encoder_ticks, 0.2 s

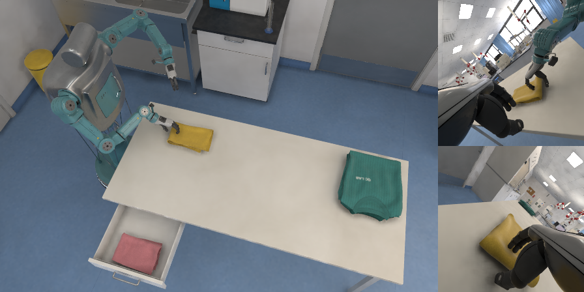R joints 32 8 -61 96 -16 -77 62, 477 8 846, 21 1 -98, 98 3 21, 56, tips 15 11 124, 21 82 125, 4 82 125. L joints 33 77 -47 122 91 -26 -25, 426 231 978, 21 -27 -94, -58 74 -34, 30, tips 15 -25 124, 21 -70 125, 4 -70 125. Torso joints 349. Base. Camera 1161 -1072 2678, -18 49 -85, 96 29 -3
2406,2136,1352,3144,1863,1169,2756,56,15,11,124,21,82,125,4,82,125,2427,2925,1515,3434,3082,1755,1768,30,15,-25,124,21,-70,125,4,-70,125,349,0,0,2048

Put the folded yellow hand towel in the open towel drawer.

2404,2136,1351,3137,1860,1177,2760,56,15,11,124,21,82,125,4,83,125,2427,2925,1514,3434,3082,1754,1768,30,16,-25,124,21,-70,125,4,-70,125,349,0,0,2048
